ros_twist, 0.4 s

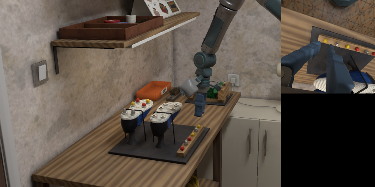R 514 -226 924, 12 3 -99, 24 97 6, 23. Camera 476 1542 1557, 16 -94 -29, -99 -15 -5

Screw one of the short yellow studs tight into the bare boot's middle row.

twist: {linear: {x: 0.016, y: -0.004, z: -0.105}, angular: {x: 0.01, y: -0.01, z: 0.02}}
gripper: {position: 0.023}
